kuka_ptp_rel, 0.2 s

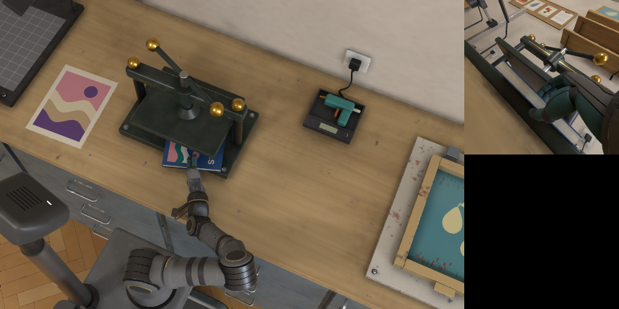R joints 76 68 50 141 -64 -55 -32, 457 66 901, 74 39 -55, 47 28 83, 28, tips 12 21 104, 17 61 105, 3 62 106. Torso joints 532. Camera -242 -388 2645, 40 18 -90, 42 -91 1

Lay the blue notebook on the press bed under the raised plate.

PTP_REL {A1 2.07, A2 -6.55, A3 0.27, A4 -0.06, A5 -9.66, A6 3.75, A7 3.47}
GRIP(51.6)
SET_thumb({thumb_x 0.5, thumb_y -12.0, thumb_z 0.0})
SET_index({index_x 0.0, index_y 12.1, index_z 0.1})
SET_middle({middle_x 0.0, middle_y 8.7, middle_z -0.4})
SET_torso({t1 0.9})
